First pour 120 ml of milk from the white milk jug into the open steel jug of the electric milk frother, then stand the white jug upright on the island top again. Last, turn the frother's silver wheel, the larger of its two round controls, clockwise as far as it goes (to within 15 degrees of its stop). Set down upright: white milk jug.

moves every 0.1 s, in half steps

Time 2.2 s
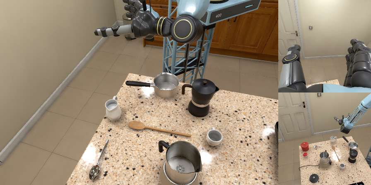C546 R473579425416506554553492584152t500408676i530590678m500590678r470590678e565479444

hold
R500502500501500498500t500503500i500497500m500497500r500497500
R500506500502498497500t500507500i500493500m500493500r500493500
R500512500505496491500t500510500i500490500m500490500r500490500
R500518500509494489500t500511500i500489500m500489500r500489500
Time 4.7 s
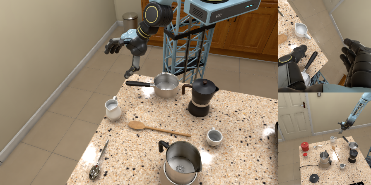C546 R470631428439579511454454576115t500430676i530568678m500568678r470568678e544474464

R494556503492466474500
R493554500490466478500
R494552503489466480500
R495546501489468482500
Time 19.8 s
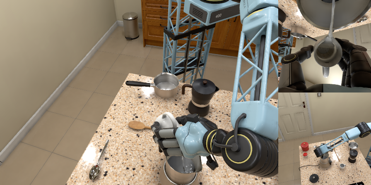C546 R515634338453562563418497442068t500453676i530533677m500545678r470534677e579548397

R497500505484500491500
R496500507476500489500
R495500509470500485500
R498496508467500481500
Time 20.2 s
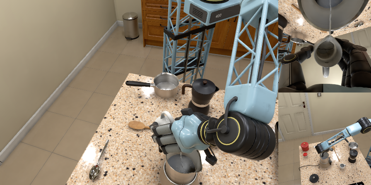C546 R515635339458574553418495443068t500453676i530533677m500545678r470534677e577535401

R498494508465500480500
R499492506465500480500
R499490506464500482500e464408553
R498488508464500482500
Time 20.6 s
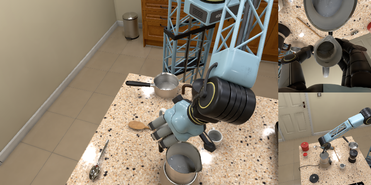C546 R515635340468587537418493444068t500453676i530533677m500545678r470534677e572516410

R495486509465500480500
R494486510465500480500
R488490521465500480500
R480494535465502480500
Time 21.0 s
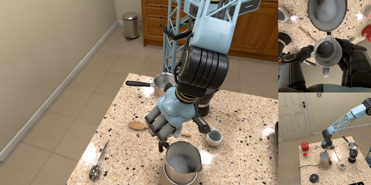C546 R514633341481598511417490446068t500453676i530533677m500545678r470534677e564501422

R464502553464504482500
R449510568466508483500
R439522578470514485500
R432530578471520486500
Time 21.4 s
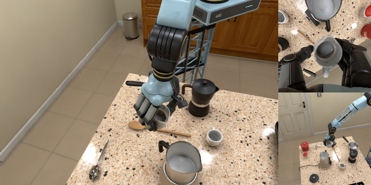C546 R505635353492599489413488453068t500453676i530533677m500545678r470534677e551490437

R430540577475522488500
R431542576476524489500e418498559
R432544574477524491500e424504551
R430548573479524492500e423512550
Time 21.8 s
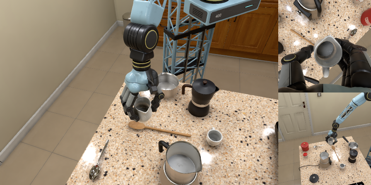C546 R491644367496596474405487470068t500453676i530533677m500545678r470534677e535489449

R428552572481524493500e417520551
R428556572482524494500e412528556
R429558570486524496500e409536558
R430562568491524499500e408544560
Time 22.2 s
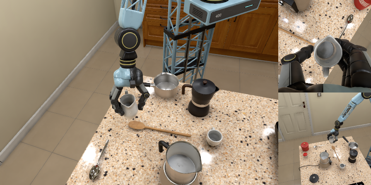C546 R479653380494593464402488485068t500453676i530533677m500545678r470534677e518494459

R432566565496524500500e414550552
R436568558497524501500e429552540
R446564550498524499500e443550527
R456558544500522500500e452546519
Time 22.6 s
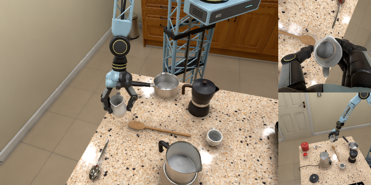C546 R464668393487592463401488504068t500453676i530533677m500545678r470534677e504504467

R467550534500516500500e461540515
R475540523499512502500
R482532515499510502500
R489524512
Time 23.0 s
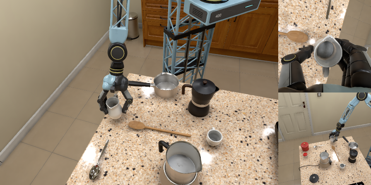C546 R459677398484592464402488513068t500453676i530533677m500545678r470534677e497512470

R492520509
R496518507
R497516505500502500500
R497512505
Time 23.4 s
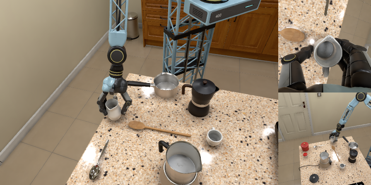C546 R457682400483592464402488515068t500453676i530533677m500545678r470534677e494515470

R497510505
R498506503
R499504502
hold
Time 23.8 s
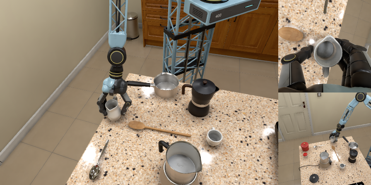C546 R456683400483592465402488516068t500453676i530533677m500545678r470534677e493517471

hold
Rt500517497i500495499r500494499
Rt500510501i500506503m500492501r500503501
Rt500489506i500538504m500512504r500535505
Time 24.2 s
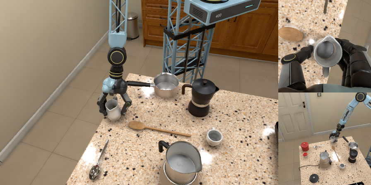C546 R456683400483592465402488516069t500453676i530534678m500545678r470535678e493517471

Rt500467504i500572492m500534503r500573492
Rt500456499i500574484m500541499r500573485
Rt500463496i500551481m500530497r500557476
Rt500481496m500518496
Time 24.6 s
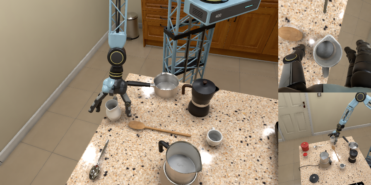C546 R456684401483592465402488516143t500417679i530611668m500583680r470609668e493517471

R500500500t500491497i500509493r500515489
Rt500495498i500506495
R500498500t500498498i500510492m500499499
R500490500t500503499m500495500r500502499
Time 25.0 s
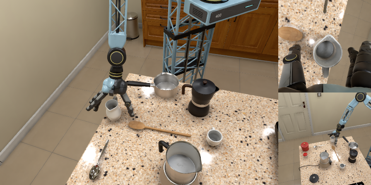C546 R456684401483592465402488516152t500408676i530619662m500590678r470624658e493517471

R498482499t500508500m500492500
R500470496t500510500m500491500
R504458493t500511499m500490499
R513444485498502503500t500509499m500490499
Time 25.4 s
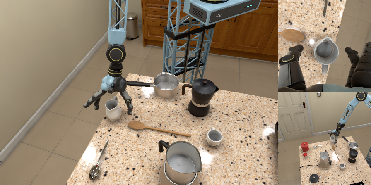C546 R456679400483592464402488516140t500417677i530624657m500580679r470623658e496512471

R526436478499502506500t500507499m500490499
R541432468498504508500t500506500m500490500
R555434460498504511500t500506500m500489500
R571444453496506514500t500507500m500488500
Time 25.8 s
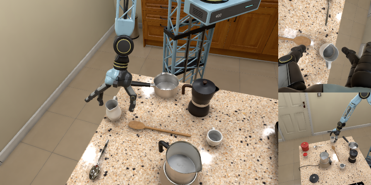C546 R463665394477590463403483519117t500427676i530625657m500566678r470623659e506501467

R582454446496506514500t500508500m500488500
R593470443496508514500t500508499m500488500
R597478440498508515500t500508499m500488500
R602490443501508514500t500508500m500488500
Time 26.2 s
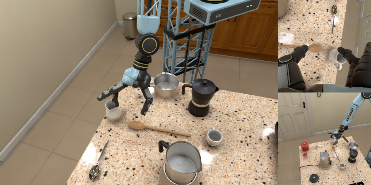C546 R481658383466586462407474524094t500435676i530625657m500552678r470623659e521494456

R602494443501506514500t500509500m500488500e586494423
R602500443501506514500t500510500m500488500e576504428
R601506445501506514500t500510500m500489500e578510429
R602510443504506514500t500510500m500495500e585516425
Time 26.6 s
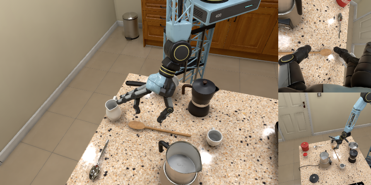C546 R500657372456582464411465528071t500445676i530625657m500539678r470623659e538494441

R605512443504506514500t500510500m500496500
R604514444502506513500t500511500
R602518448501504510500t500512500
R599522449502502508500t500501500m500497500
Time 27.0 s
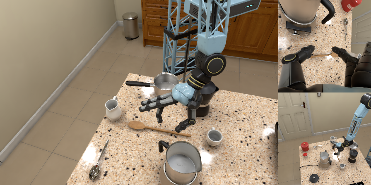C546 R518659362449579467415458531058t500454676i530625657m500535678r470623659e554499428

R596524449501502505500t500506499i500496503m500488497r500499500
R591528455t500502500i500500499m500500501r500502498e546536457
R579526463t500505500i500501499m500502500
R563524472t500501500m500504501
